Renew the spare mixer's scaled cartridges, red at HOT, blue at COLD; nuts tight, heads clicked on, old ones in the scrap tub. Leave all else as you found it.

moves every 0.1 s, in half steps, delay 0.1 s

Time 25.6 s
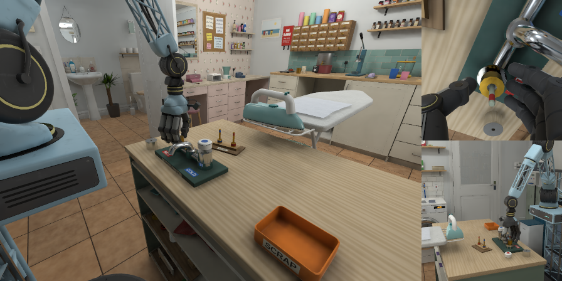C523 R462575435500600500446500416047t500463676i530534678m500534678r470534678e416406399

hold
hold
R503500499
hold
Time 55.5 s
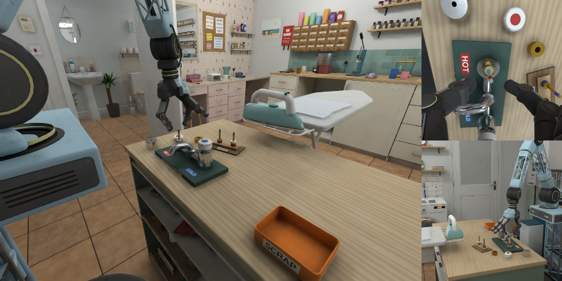C523 R462562435506600506577492563042t500464676i530624658m500529678r470623659e439395373

R500522500t500506500m500495500
R500522500t500506500m500495500
R501522498t500506500m500495500
R500518500t500506500m500495500
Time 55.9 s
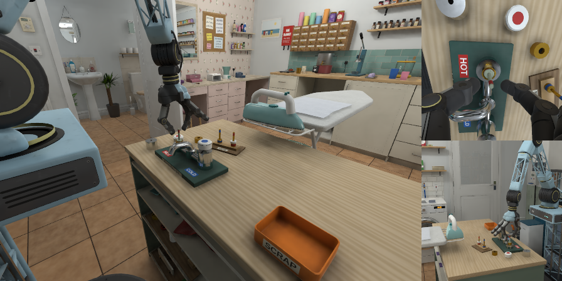C523 R462566435506600505577492563029t500471676i530624658m500523678r470623659e441397377

R500514500t500506500m500495500
R500512500t500506500m500495500
R500512500t500506500m500495500
R500508500t500506500m500495500
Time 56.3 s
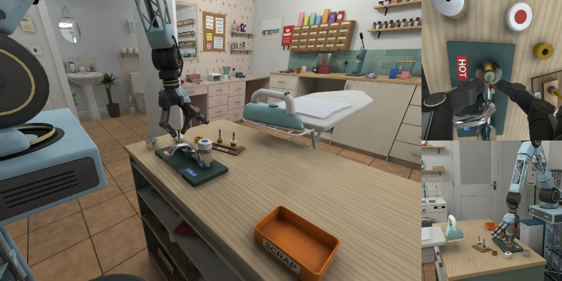C523 R462569435506600506577492563016t500478676i530624658m500517678r470623659e441398380

Rt500506500m500495500
Rt500506500m500495500
Rt500506500m500495500
Rt500501499m500499499
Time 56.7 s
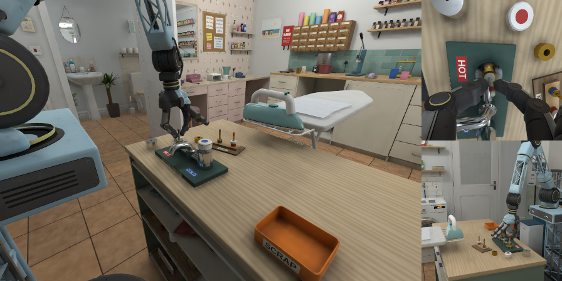C523 R462570435506600506577491563006t500483676i530624658m500513678r470623659e441399380

Rt500514493i500499501m500479489r500499500
Rt500527485i500496504m500461475r500497503
Rt500535478i500492507m500450462r500493505
Ri500491507m500451463r500493505
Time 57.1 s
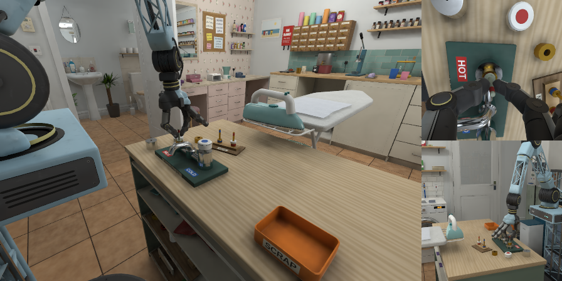C523 R462570435506600506577492563001t500486675i530620661m500510677r470618663e441399380

Rt500534480i500492506m500451464r500492506
Ri500492506r500492505
Rt500533480i500492505r500492505
Rr500493504
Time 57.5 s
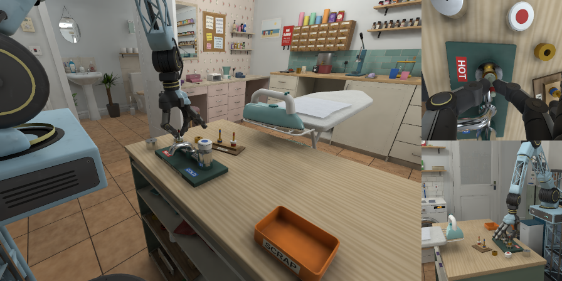C523 R462570435506600506577491563000t500486675i530611668m500510677r470609669e441399380

Rr500492505
Ri500495503r500493504
R501494498i500493504
hold
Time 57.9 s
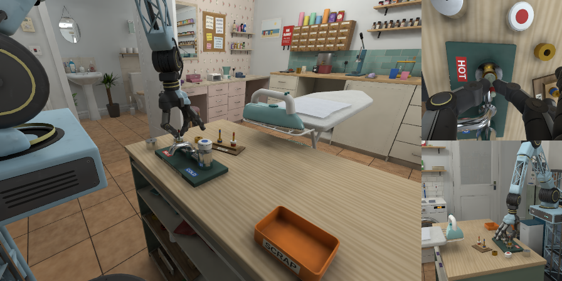C523 R462570435506600506577491563000t500486675i530604672m500510677r470600674e441399380

Rr500498501
R500496500
hold
R500490500
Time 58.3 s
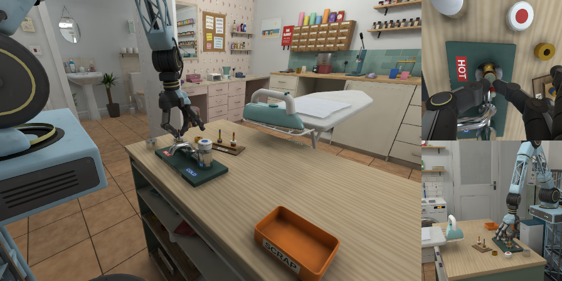C523 R462570435506600506577491563000t500486675i530599675m500510677r470598675e441399380

R500480500
R498470499
R498468499
R498462499
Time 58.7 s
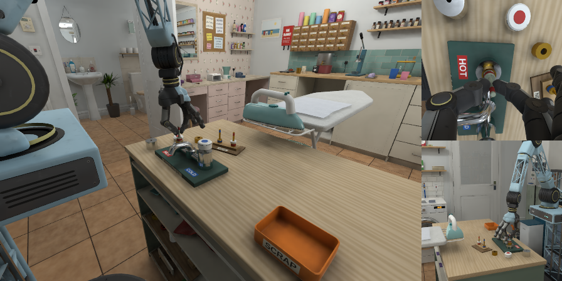C523 R462567435507600506577491563000t500486675i530599675m500510677r470598675e441397378

R498462499
R499472497
R501490498
hold
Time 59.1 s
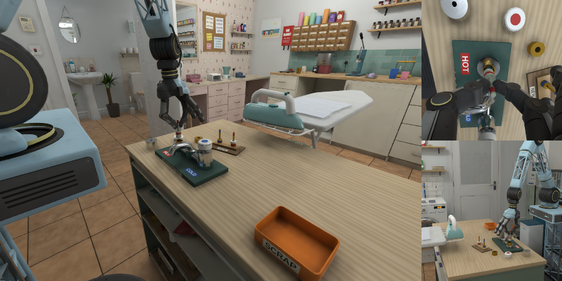C523 R462560435507600506577491563000t500486675i530599675m500510677r470598675e438394372

hold
hold
R505480493t500529484i500498501m500456470r500498500
R513460484502496501500t500524488m500462477r500498501
R527458459505492504500t500520491m500469483r500497501
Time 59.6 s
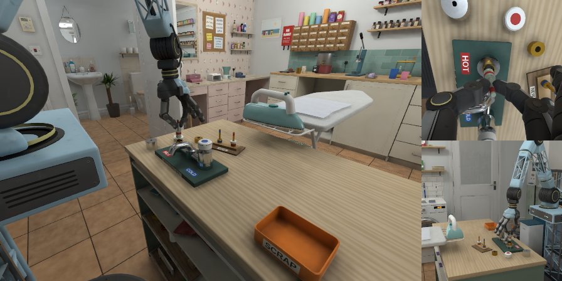C523 R463558434506600506577491563001t500486675i530598675m500510677r470596676e438392368

R544466438508490507500t500517492m500472485e502476430
R552470430509490510500t500516493m500474487e496478434
R546474432509488510500t500515494m500476488e497482443
R546480434508486507500t500514494m500477489e500488452
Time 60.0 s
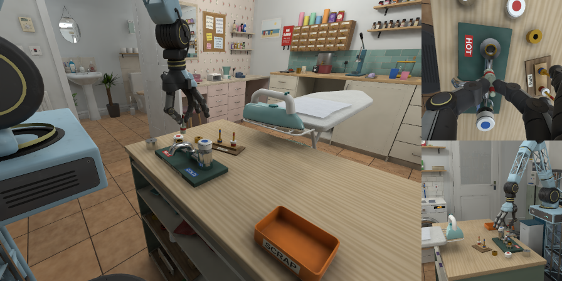C523 R470551423502599511573491567001t500486675i530598676m500510677r470594677e437388357

R548484435507486509500t500513494m500479489e501492460
R548484435509486510500m500480490e504494469
R547488437508486512500e507496477
R545490436508484512500t500513495e516500481
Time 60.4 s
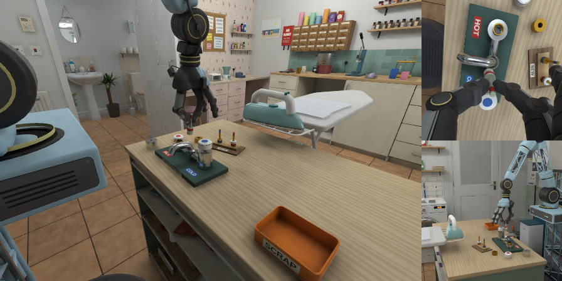C523 R480547408492598518566491574002t500485675i530598676m500511677r470594677e438386346

R549494431508484512500t500512495m500480491
R553498426509482514500
R556504425510480517500m500481491
R561512419510478519500
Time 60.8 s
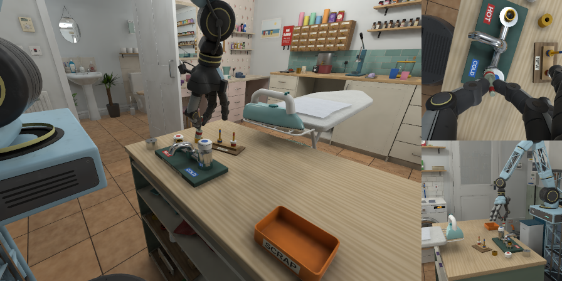C523 R489546395482596523559492581002t500485675i530598676m500511678r470594677e443387343

R566520410512476520500
R572528402510474523500
R575532399509474525500
R575534399509472525500
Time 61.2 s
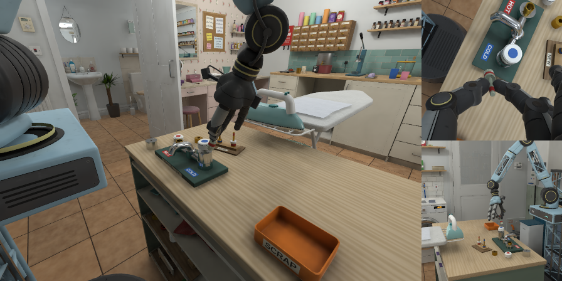C523 R502549377464589526545492589002t500485675i530598676m500511677r470594677e463393339

R573534398507472526500
R573534398505474526500
R574534400504476523500
R574534402502476522500e595586482
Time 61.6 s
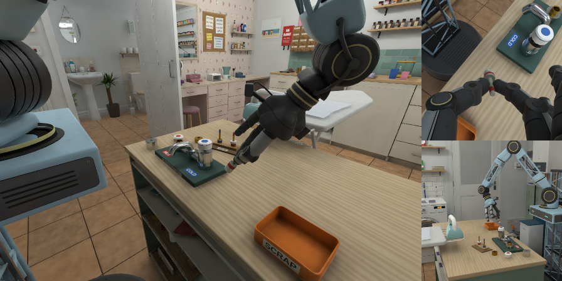C523 R519557352441578522526493596002t500485675i530598676m500511677r470594677e493413331

R572534402500478522500e588590484
R570534405499480519500
R567530408500484515500
R553524426500488511500
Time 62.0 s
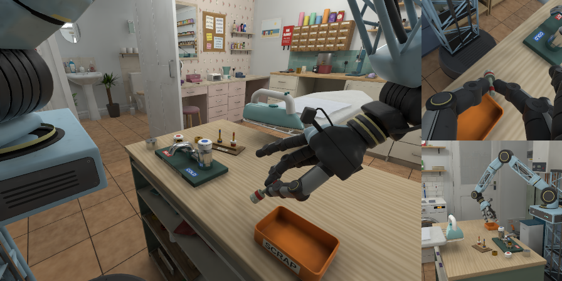C523 R532563333429568514514494599002t500485675i530598676m500511677r470594677e507427327

R538518448498492506500
R520508476497494503500
R507502492
hold
